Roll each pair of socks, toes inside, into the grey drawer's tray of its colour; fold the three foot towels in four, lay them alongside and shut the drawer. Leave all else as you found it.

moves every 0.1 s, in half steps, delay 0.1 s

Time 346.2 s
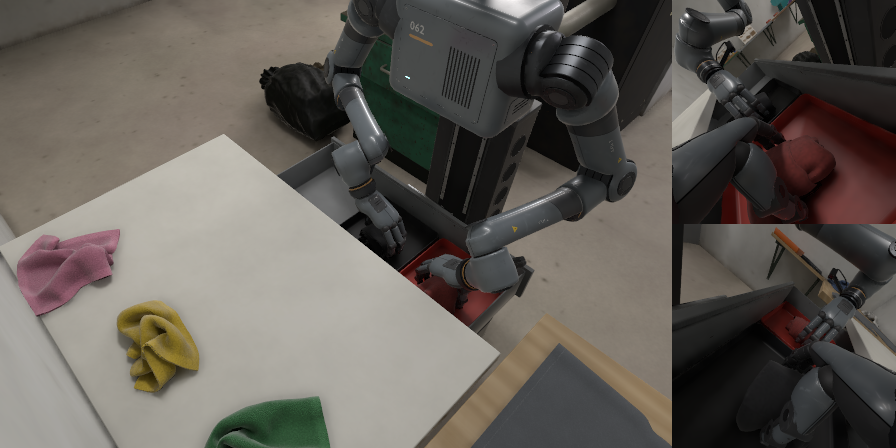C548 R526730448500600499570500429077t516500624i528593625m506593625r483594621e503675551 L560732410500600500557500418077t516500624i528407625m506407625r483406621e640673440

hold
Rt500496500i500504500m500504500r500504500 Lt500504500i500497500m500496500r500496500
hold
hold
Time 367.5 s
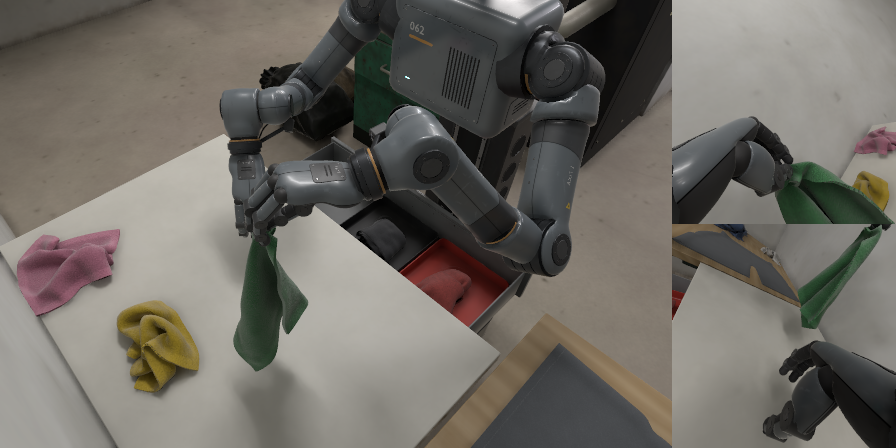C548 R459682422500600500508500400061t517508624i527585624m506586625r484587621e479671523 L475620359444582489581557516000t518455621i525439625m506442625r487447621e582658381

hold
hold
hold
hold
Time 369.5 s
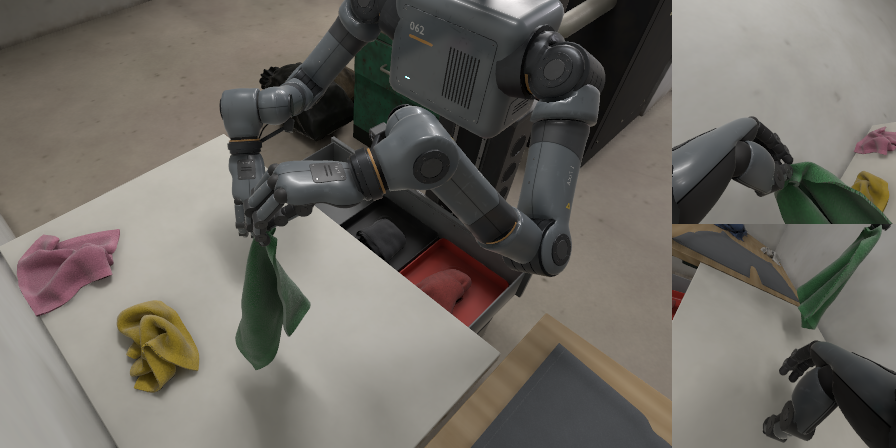C548 R459682422500600500508500400061t517508624i527585624m506586625r484587621e479671523 L475620359444582489581557516000t518455621i525439625m506442625r487447621e582658381

hold
hold
hold
hold
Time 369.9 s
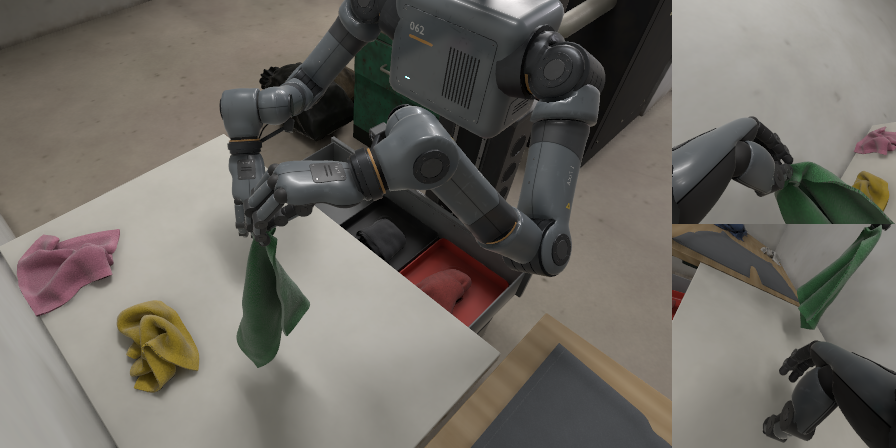C548 R459682422500600500508500400061t517508624i527585624m506586625r484587621e479671523 L475620359444582489581557516000t518455621i525439625m506442625r487447621e582658381

hold
hold
hold
hold
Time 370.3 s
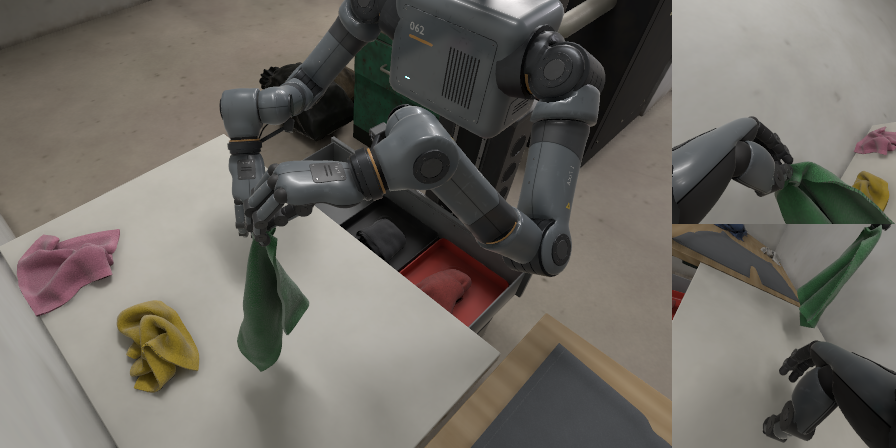C548 R459682422500600500508500400061t517508624i527585624m506586625r484587621e479671523 L475620359444582489581557516000t518455621i525439625m506442625r487447621e582658381

hold
hold
hold
R500498497500504494500m500499500r500499500
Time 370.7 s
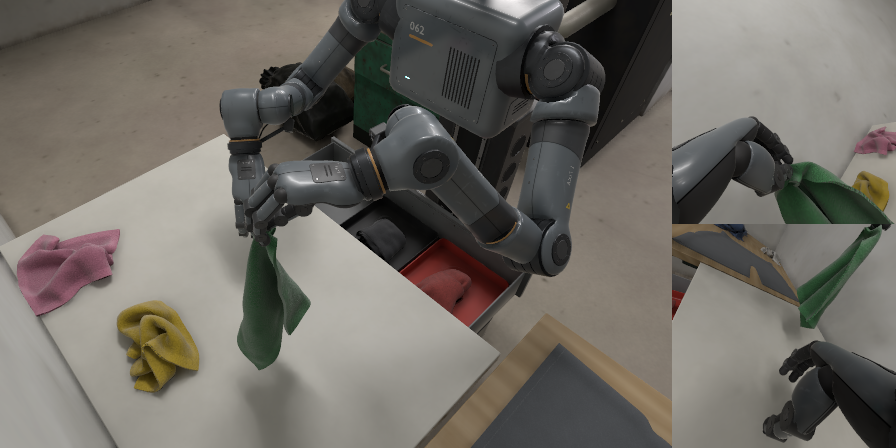C548 R459682422500600500508500400061t517508624i527585624m506586625r484587621e479671523 L475620359444582489581557516000t518455621i525439625m506442625r487447621e582658381

R498494496501510490500i500499500m500499500r500498500
R498492493501512487500t500504500i500497500
R498490490499514483500t500501500i500499500m500499500
R497490489499518480500t500503500i500497500m500499500e511508480
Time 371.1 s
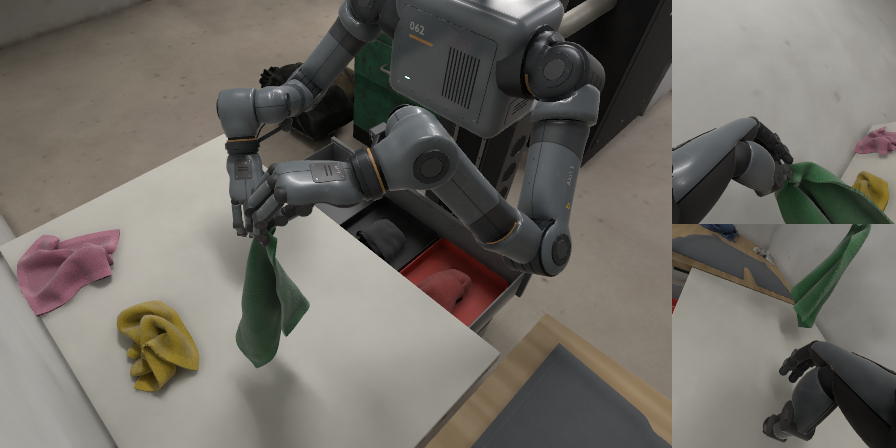C548 R459681421506600500502500400060t517509624i527585624m506585625r484585621e479672521 L475620359444582489581557516000t518455621i525439625m506442625r487447621e582658381

R498490487499522477500t500499500i500499500r500499500
R500488486498522476500t499500500i500500501m500499500
R500486486496524475500i500500501r500498500
R498486485495526473500t500501500m500498500
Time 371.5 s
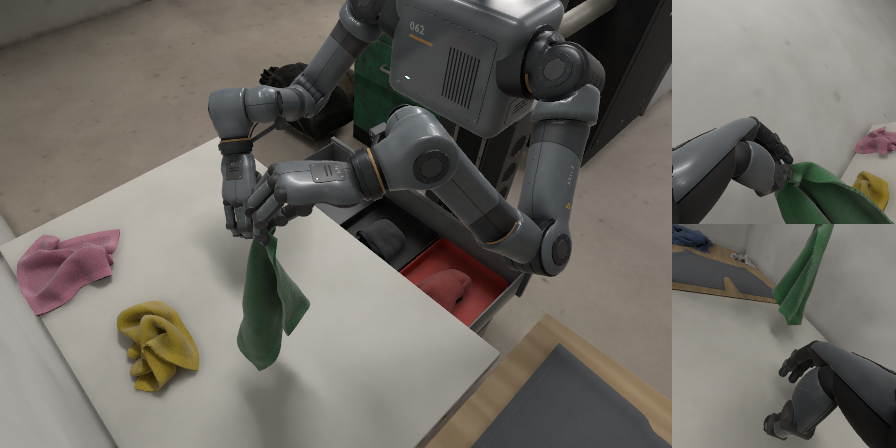C548 R459679418523597497487500401057t517510624i527583625m506584625r484584621e481673517 L475620359444582489581557516000t518455621i525439625m506442625r487447621e582658381

R498486485493526475500i500499500
R498486485492526473500t501504500
R498488485492526473500t500501500m500499500r500499500
R499488483491524475500t500503500i500499500m500499500
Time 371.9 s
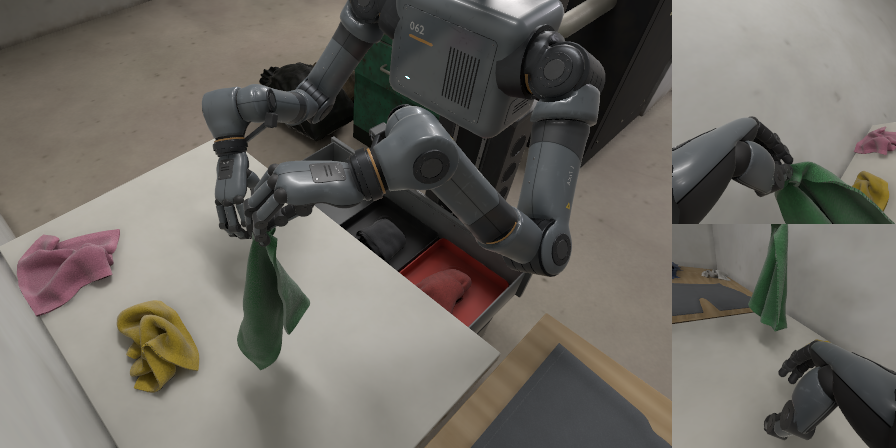C548 R459675414540590486468500405055t517511624i527582625m506583625r484583621e484675514 L475620359444582489581557516000t518455621i525439625m506442625r487447621e582658381

R499488483488524478500t500506499i500496499m500497499r500499500
R501488484489524479500t500501500i500500499m500499500
R502488483489524479500t500505500i500497500m500497500r500499500
R502488480488524481500t500497500i500501500m500500501
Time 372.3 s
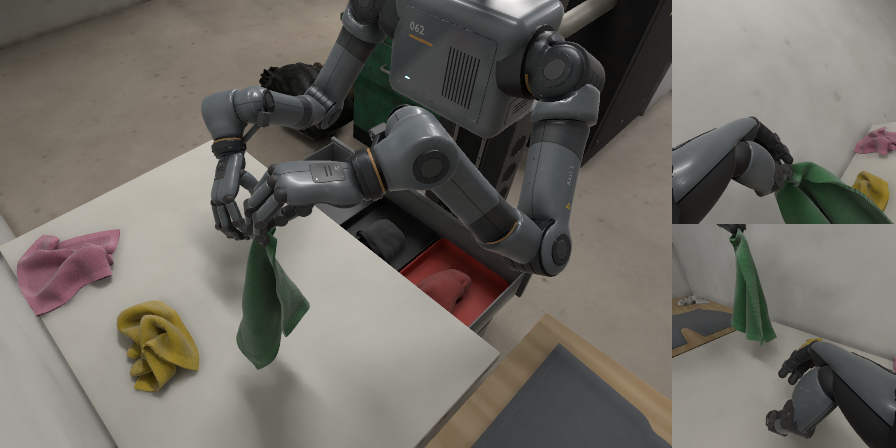C548 R459672410552580471452500412048t517516623i527580624m506581624r484582621e490678512 L475620359444582489581557516000t518455621i525439625m506442625r487447621e582658381

R502488477485524481500t500498500i500499500r500498500e527512498
R503488476484526482500e523510505
R506488473482526481500t500499500m500499500e515508516
R508486471482526481500e508504521
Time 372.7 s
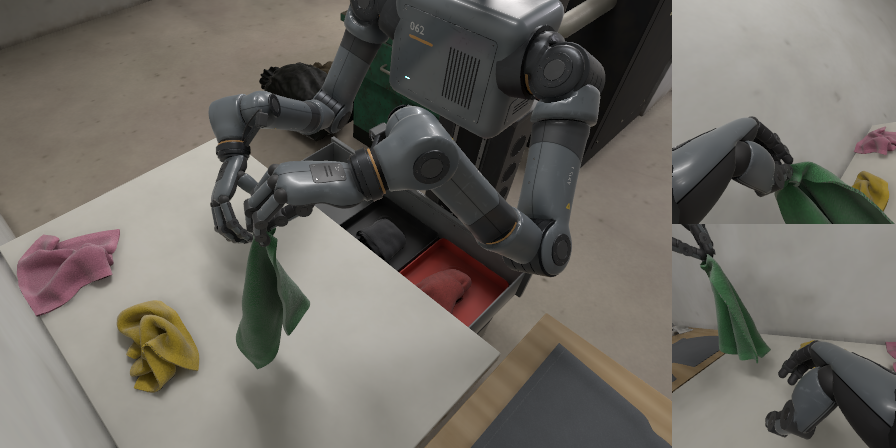C548 R460670404556568453436500423050t517514624i527580624m506581625r484580621e495680511 L475620359444582489581557516000t518455621i525439625m506442625r487447621e582658381

R505488472481528482500t500501500r500499500e517506514
R505488472480528484500i500499500e526510505
R508490471481526485500m500499499e528510502
R508488471483524486500e525508499
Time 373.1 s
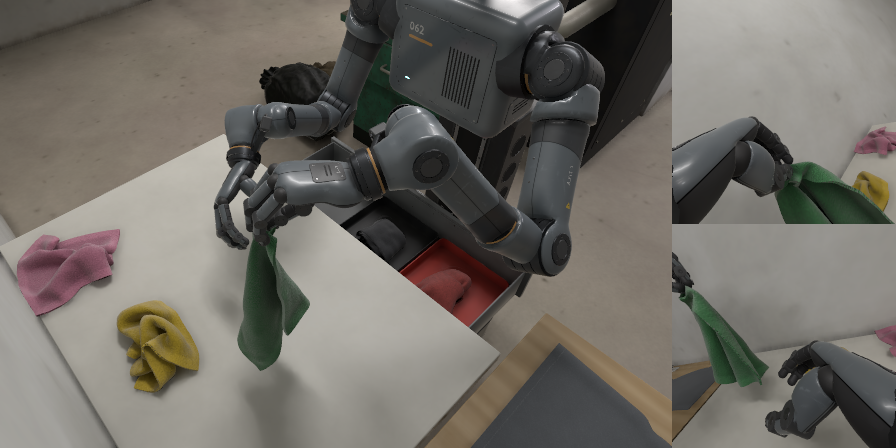C548 R461666397553553434422500438049t517514624i527580624m506580625r484580621e499682514 L475620359444582489581557516000t518455621i525439625m506442625r487447621e582658381

R506490473481522488500e525506496
R506492476483520489500e525506496
R506492479486518492500r500499500e522506494
R506494481489514495500e521504492
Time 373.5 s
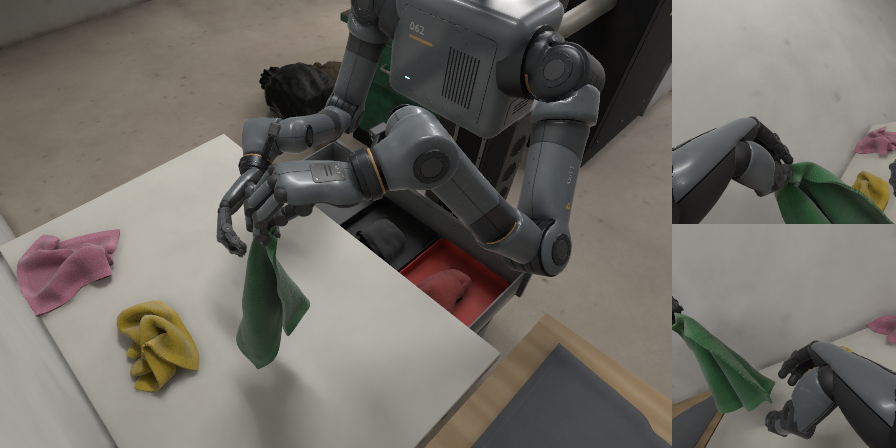C548 R462664391545539419413500452048t517514624i526579624m506579624r485579621e504683513 L475620359444582489581557516000t518455621i525439625m506442625r487447621e582658381

R505494486490512496500e518504492
R503496491e511502494
hold
hold
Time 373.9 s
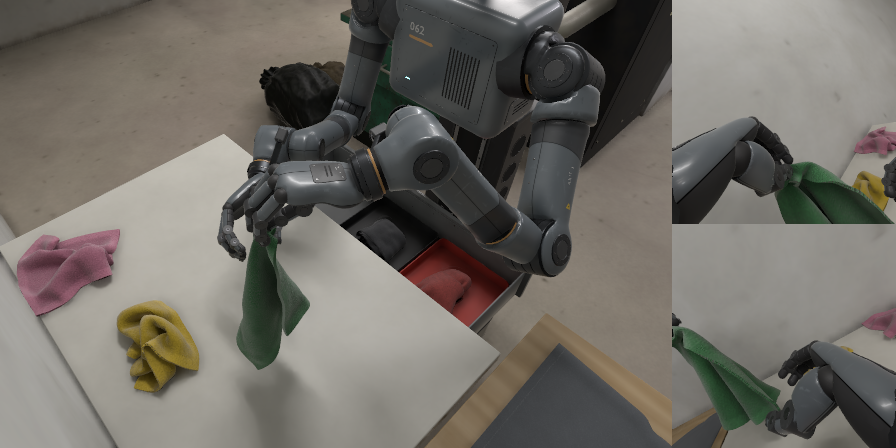C548 R463662388539532413409500459048t517515624i526579624m506579624r485579621e508684512 L475620359444582489581557516000t518455621i525439625m506442625r487447621e582658381

hold
hold
R501500499
R505506489t500503500i500499500e490498499
R512510476t500509499i500495500m500498500r500498500e483496498
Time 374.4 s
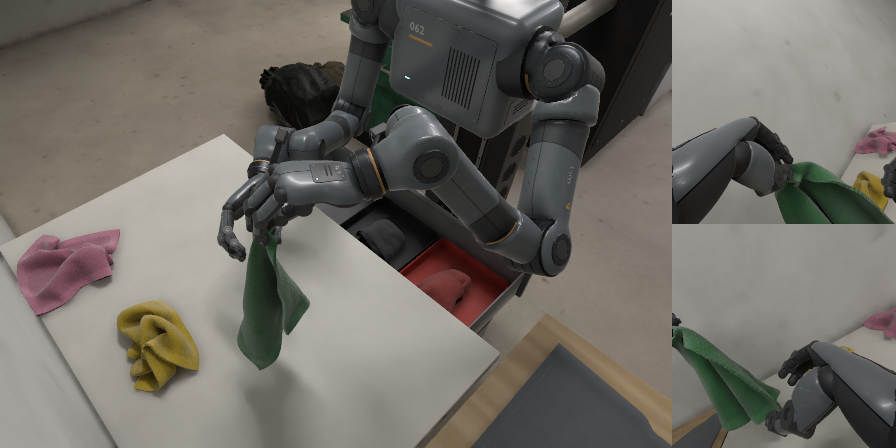C548 R463662387539532413409500459048t517515624i526579624m506579624r485579621e508684512 L475620359444582489581557516000t518455621i525439625m506442625r487447621e582658381

R516516466t500503500i500499500m500500501e481494491
R518518460t501511499i500494500m500496500r500497500e485494484
R518518457t500498500i500499500m500499500e487494479
R518516460t500503500i500497500m500498500r500497500e487494479
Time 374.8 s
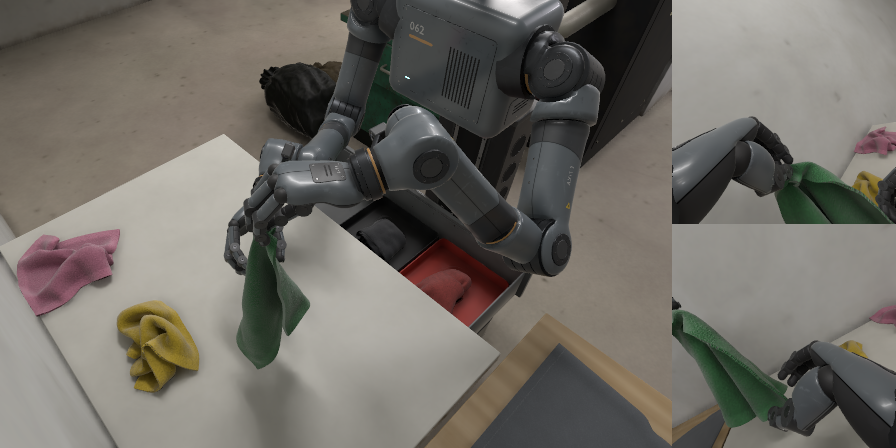C548 R466666379539532413409500459037t517523623i526575625m506577624r485576621e504683510 L475620359444582489581557516000t518455621i525439625m506442625r487447621e582658381

R515512470t500511498i499493499m500496499e490496485
R509508481t500499500i500499500m500500501e494496489
R504504490t500507499i500495500m500497500e497498494
Rt500492501i500503500m500499500
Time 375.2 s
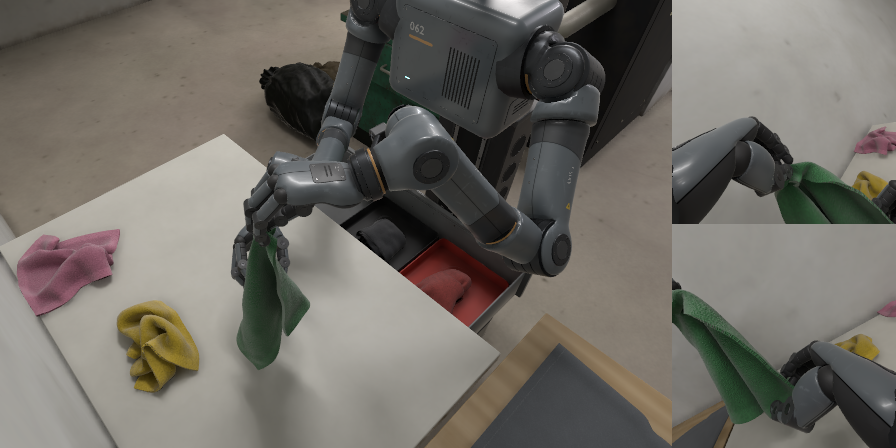C548 R469668373539532413409500459030t517527622i526571624m506575625r485574621e502682506 L475620359444582489581557516000t518455621i525439625m506442625r487447621e582658381

Ri500502500
Rt500496501i500501500m500498500r500497500
Rt500503500i500498500m500499500
Rt501513498i499493499m500497500
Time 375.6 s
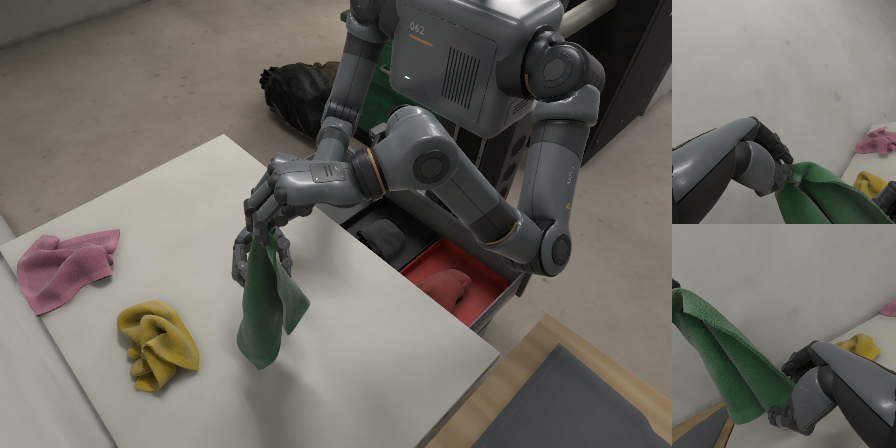C548 R469668373538532413409500459034t517522623i526572624m506572624r485573621e502682506 L475620359444582489581557516000t518455621i525439625m506442625r487447621e582658381

Rt500502500i500499500m500499500
Rt500509498i500496499m500496499r501494500
Rt499497501i500501501m500499500r500498500
Rt500501500i500499500r500495500
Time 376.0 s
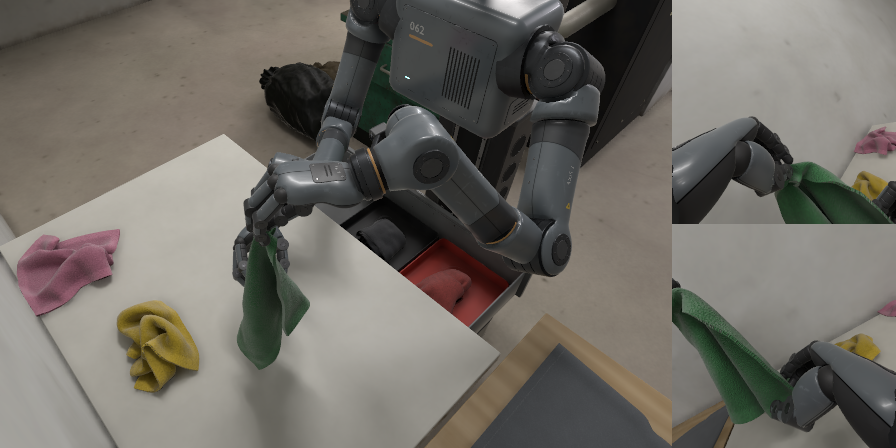C548 R469668373538532413409500459022t517530622i525567624m506570624r485569621e502682506 L475620359444582489581557516000t518455621i525439625m506442625r487447621e582658381

Rt501511497i499493499m500497499
Rt500498500i500501500m500500501r500499500
Rt500507498i500496499m500497499r500497500
Rt499494502i500502501m500500501r500498500
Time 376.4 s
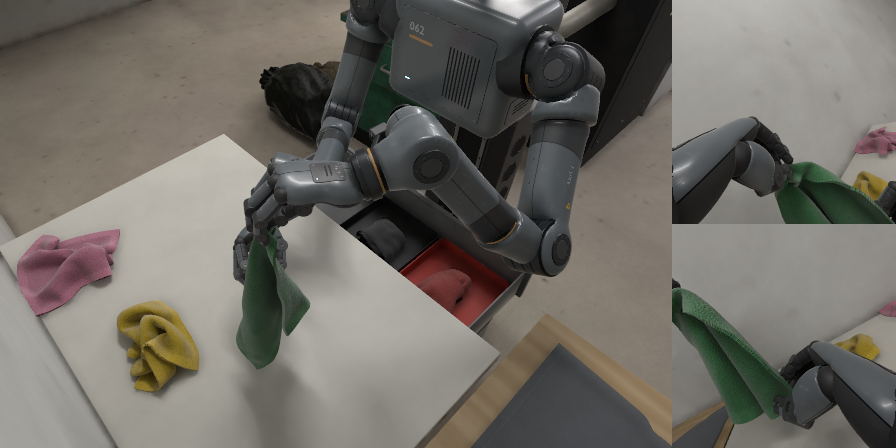C548 R469668373538532413409500459017t517534622i525565624m506568624r486566621e502682506 L475620359444582489581557516000t518455621i525439625m506442625r487447621e582658381

Rt499498502i500498501m500496500r500497500
Ri500499501r500499500
Rt500497501i500500501m500498500r500499500
Rt501509498i500495499m500498500r500496500
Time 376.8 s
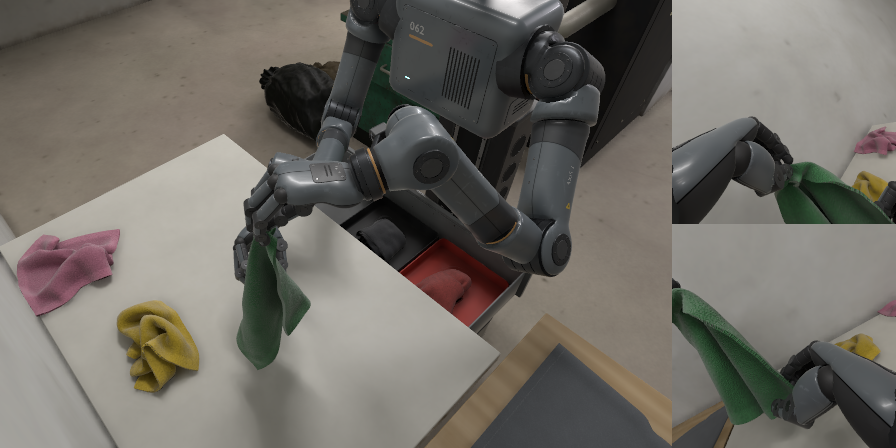C548 R469668373538532413409500459017t516531624i525564625m506565624r486563621e502682506 L475620359444582489581557516000t518455621i525439625m506442625r487447621e582658381

Rt501500500i500499500r500500501
Rt501505499i500496499r500496500
Rt501512496i499493498m500496499
Rt499501500i500497500m500496500r500498500
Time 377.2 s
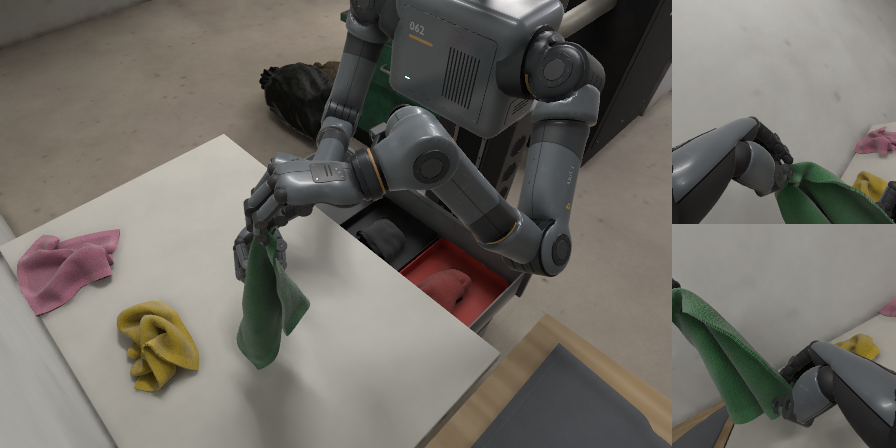C548 R469668373538532413409500459012t517534623i525561624m506563624r486561621e502682506 L475620359444582489581557516000t518455621i525439625m506442625r487447621e582658381

Rt500502500i500499500m500499500r500498500
Rt501510497i499493498m500497499r500497500
Rt503524489i499486494m500493497
Rt503524489i499486494m500492497r500497500
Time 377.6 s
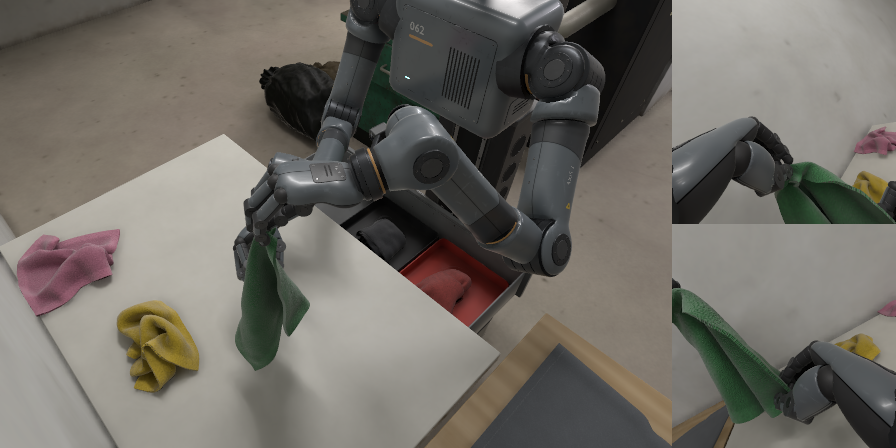C548 R469668373538532413409500459001t517541621i524557623m506560624r487557621e502682506 L475620359444582489581557516000t518455621i525439625m506442625r487447621e582658381

Rt503522489i499485494
Rm500495498r500498500
Rt504522489m500494498
Ri499484494
Rm500493498r500499500
Rt504523489i499483493r500499500
Rm500493497r500498500
hold
Rt504524488i499483493
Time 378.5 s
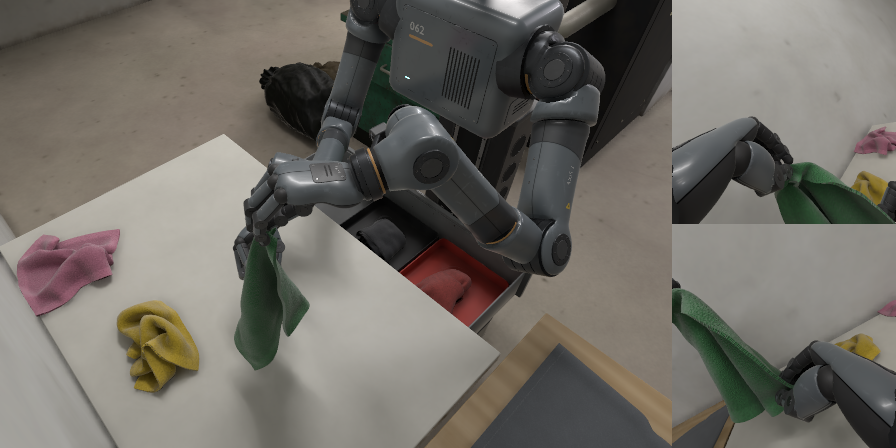C548 R469668373538532413409500459000t517544621i524556624m506557623r487553621e502682506 L475620359444582489581557516000t518455621i525439625m506442625r487447621e582658381

Rm500492497
hold
Rr500499500
Ri499482493
R499498501
R489496509504496504500i499482492e465490514 L497500500500500497500
R477492519510494510500t504525487m500492496e437482523 L494502500
R466486528516492515500r500499500e425474528 L492506503501498496500
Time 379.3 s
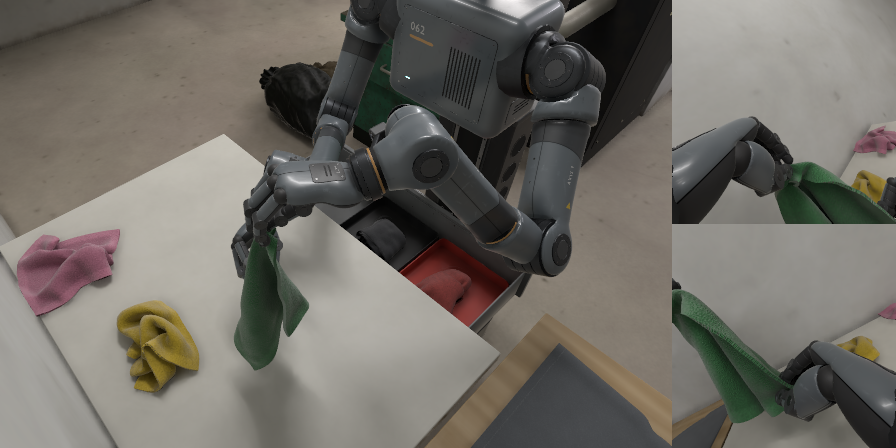C548 R467668374539535415409499458000t517543621i524555625m506556624r487551621e499681507 L475620359445583489581556516000t518455621i525439625m506442625r487447621e582658381

R459484533519490518500 L490508505501496496500
R456480533520490519500 L492508503500498494500
R457480531522490520500 L492508503501498493500
R463478528519490521500 L492508500503498494500
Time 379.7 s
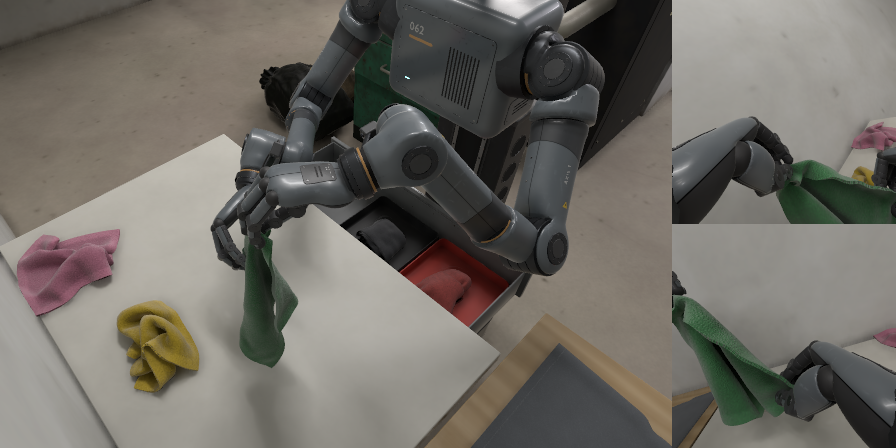C548 R458664381539551423413493451000t517543621i524556624m506556624r487551621e483674513 L473622360449585488583552518000t518455621i525439625m506442625r487447621e580657380

R465478525518492519500 L492508500501498496500
R467478524516492518500 L493510502501498496500
R468478522515492519500 L492510503501498496500
R470478521515494519500 L492510503501498496500
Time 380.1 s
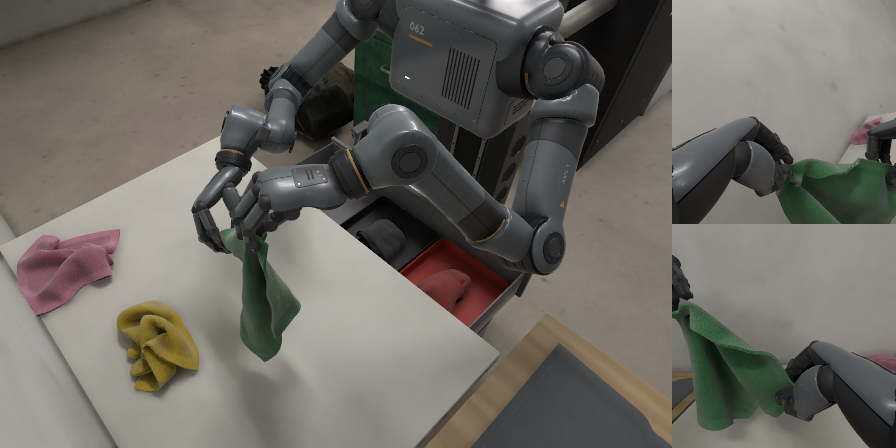C548 R451660387535566433418488445000t517544621i524556624m506556624r487551621e471665517 L471624360452587489585549520000t518455621i525439625m506442625r487447621e579656380

R471476519515494519500 L493510502500498494500
R471474517515494519500 L493512502500498494500
R472474515515494519500 L493512502501498496500
R474474514513494521500 L493512502503498494500
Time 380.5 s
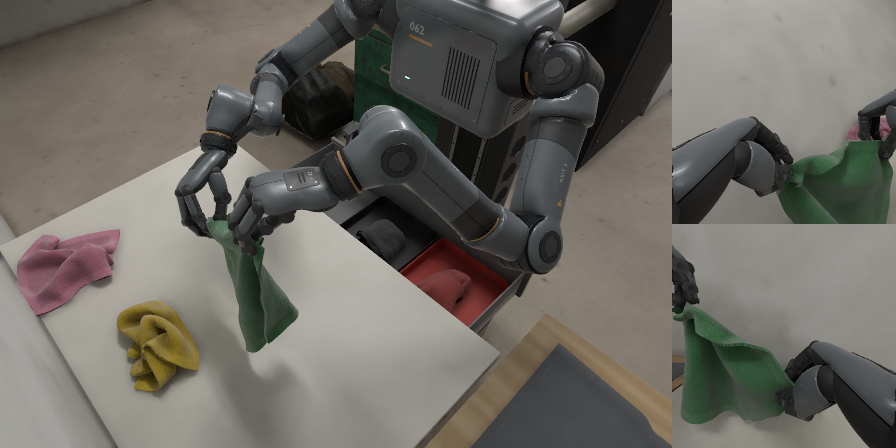C548 R444655391527577443422482440000t517544621i524556624m506556624r487551621e463657519 L469627360456589488586546522000t518455621i525439625m506442625r487447621e577656380

R475474515513494521500 L492510500r500501500
R476472514512496519500 L490512502501498496500
R476472514512496519500 L492512503501498496500
R479472511512496522500 L493512502501498496500
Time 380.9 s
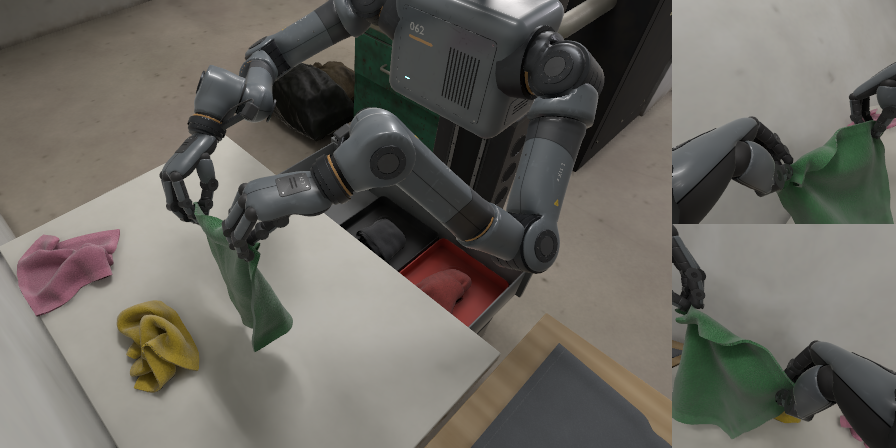C548 R438650395517586451428477435000t517544621i524556625m506556624r487551621e458650519 L468629361459591489587542524000t518455621i525439625m506442625r487448621e576655380

R480470509512496522500 L493512502501498496500
R482466508512496522500 L493514502503498494500
R482464508512496525500 L490516502501498493500
R483466506512496525500 L490516502501498493500
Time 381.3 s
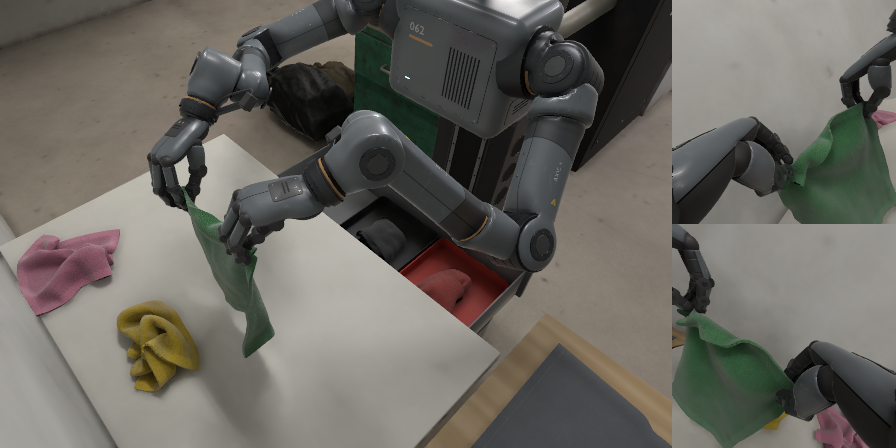C548 R434643397503592460434471430000t517544621i524556625m506556624r487551621e454643518 L466632361463592490589538526000t518455621i525439625m506442625r487448621e574655381

R485466505509498522500 L492514503501498496500
R486472503508498518500 L493512502501498496500
R490478502506498514500 L496510502
R496488502503500508500 L497504500
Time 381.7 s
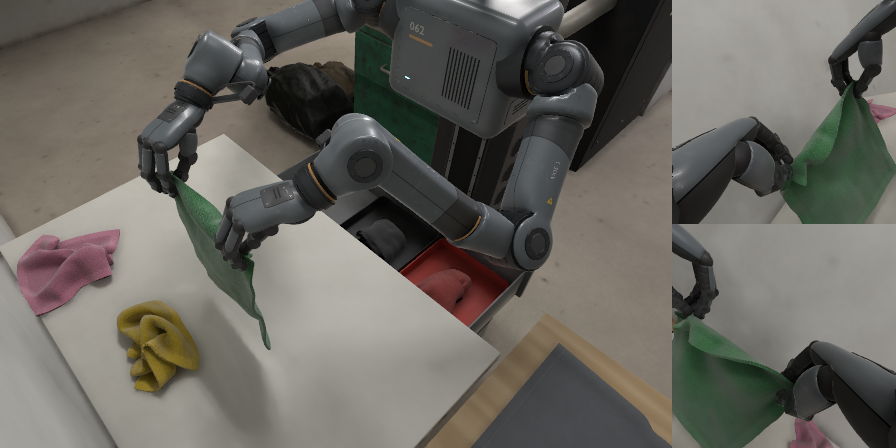C548 R430637398489593466441467427000t517544621i524556625m506556624r487551621e452637517 L464635361467594490590535527000t518455621i525439625m506442625r487448621e572654381

hold
R501500499
hold
hold
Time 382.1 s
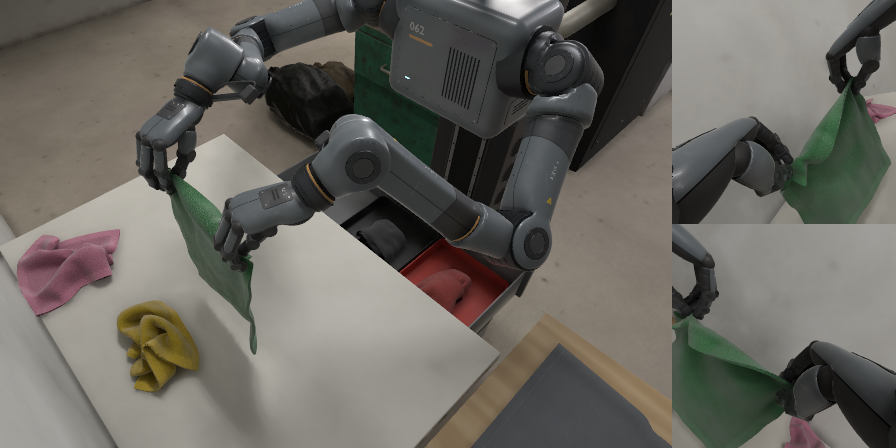C548 R430636398487593467441466427000t517544621i524556625m506556624r487551621e452636516 L464636361467594490590535527000t518455621i525439625m506442625r487448621e572654381

hold
hold
hold
hold
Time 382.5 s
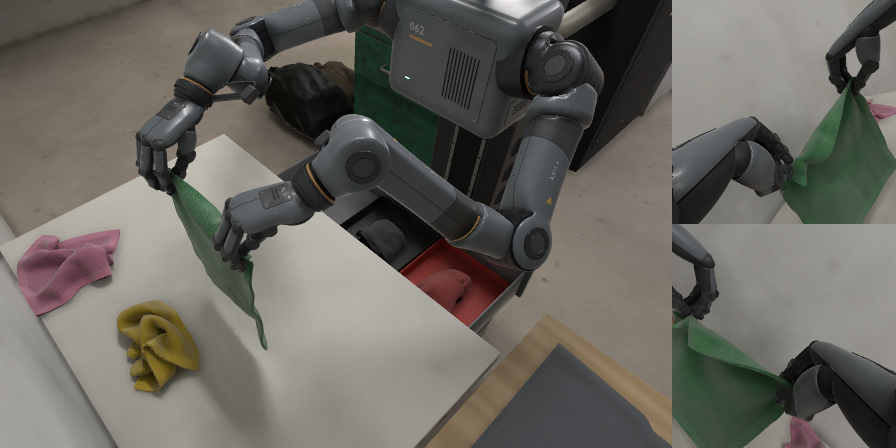C548 R430636398487593467441466427000t517544621i524556625m506556624r487551621e452636516 L464636361467594490590535527000t518455621i525439625m506442625r487448621e572654381

hold
hold
hold
hold
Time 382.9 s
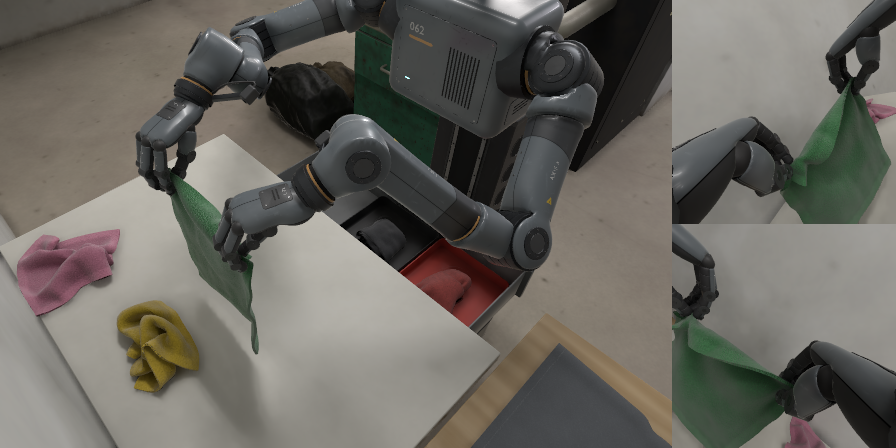C548 R430636398487593467441466427000t517544621i524556625m506556624r487551621e452636516 L464636361467594490590535527000t518455621i525439625m506442625r487448621e572654381

hold
hold
hold
hold
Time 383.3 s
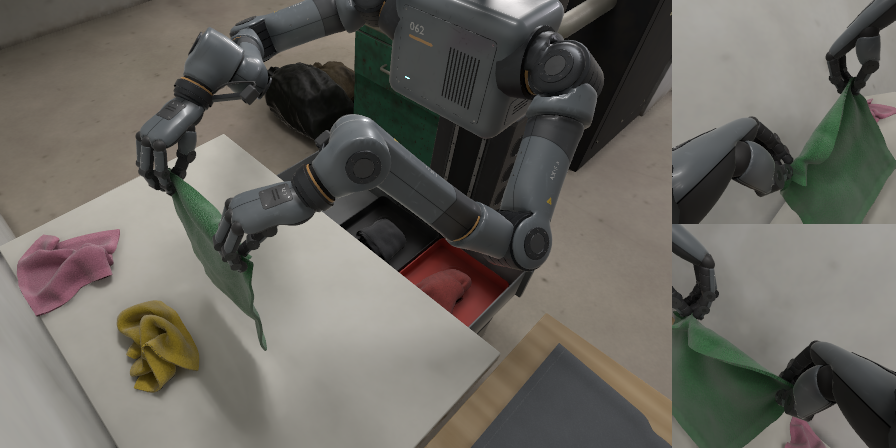C548 R430636398487593467441466427000t517544621i524556625m506556624r487551621e452636516 L464636361467594490590535527000t518455621i525439625m506442625r487448621e572654381

hold
hold
hold
hold
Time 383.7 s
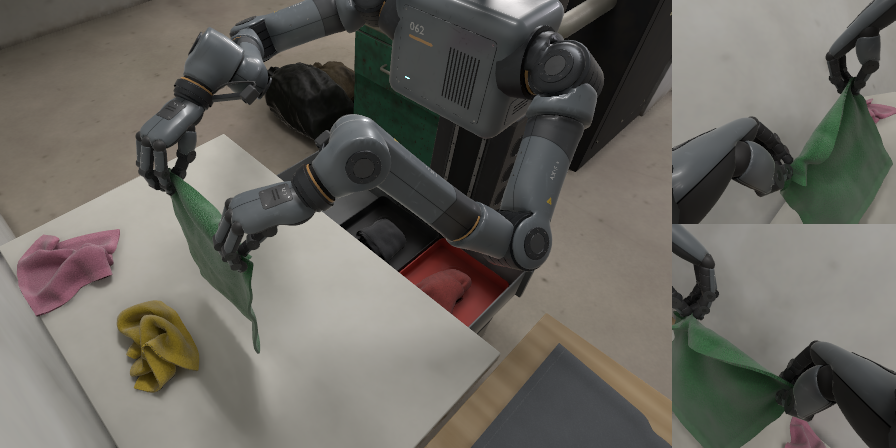C548 R430636398487593467441466427000t517544621i524556625m506556624r487551621e452636516 L464636361467594490590535527000t518455621i525439625m506442625r487448621e572654381

hold
hold
hold
hold
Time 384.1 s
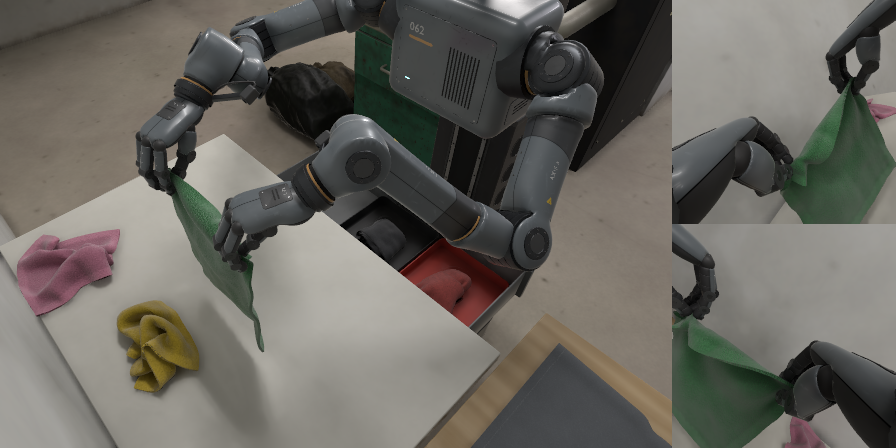C548 R430636398487593467441466427000t517544621i524556625m506556624r487551621e452636516 L464636361467594490590535527000t518455621i525439625m506442625r487448621e572654381

hold
hold
hold
hold
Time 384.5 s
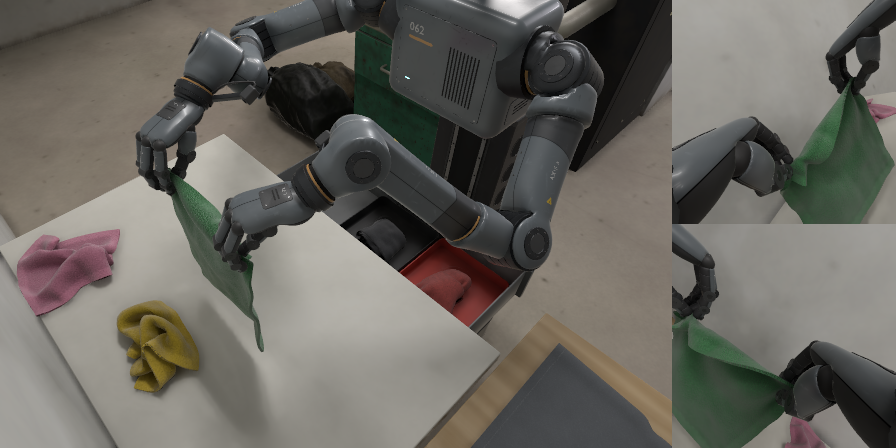C548 R430636398487593467441466427000t517544621i524556625m506556624r487551621e452636516 L464636361467594490590535527000t518455621i525439625m506442625r487448621e572654381

hold
hold
R499504499501500501500 L497512500501496499500
R496510496504502501500 L494524497501492499500
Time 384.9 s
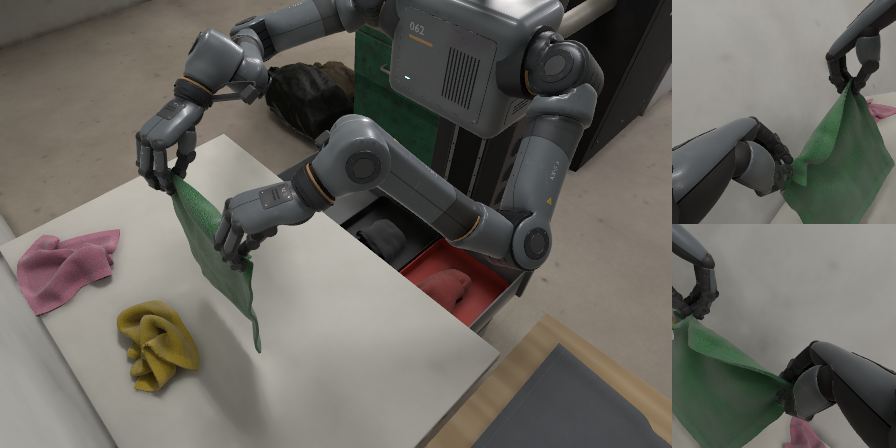C548 R430636398487593467441466427000t517544621i524556625m506556624r487551621e452636516 L464636361467594490590535528000t518455621i525439625m506442625r487448621e572654381

R494518495504504501500e498496493 L494536495500490497500
R494522492504504501500 L493544493501490496500
R496524493504504501500 L494550495501490496500
R496526496506502500500 L494550495501490496500
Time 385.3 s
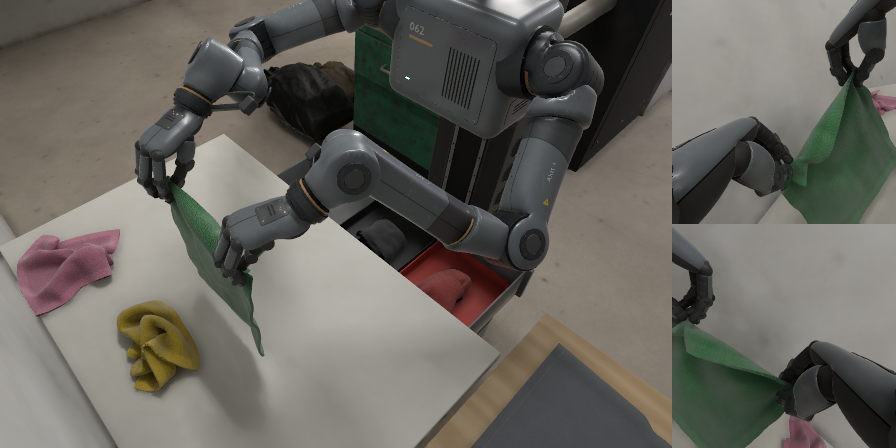C548 R428640397485594470440468427000t517544621i524556625m506556624r487551621e451636515 L463644360470595488588532535000t518455621i525440625m506442625r487448621e572657383

R497528497506502500500 L494548497500492497500
R499526499504502498500 L497544500501494499500
R503526503 L504540504501496499500
R510526510501500499500 L510534510500500497500
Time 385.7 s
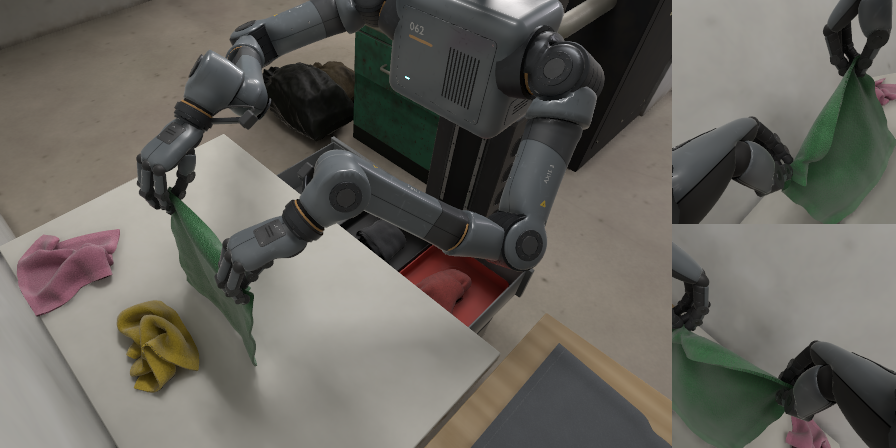C548 R428646396485595474438471427000t517544621i524556625m506556624r487551621e452637513 L462655360473595488587530540000t518455621i525440625m506442625r487448621e573660386

R518526516501500499500 L516532515501500496500
R520526519503500500500 L520530519
R525528520504500498500 L523532522503500497500
R525530523504500496500 L525530523503500494500
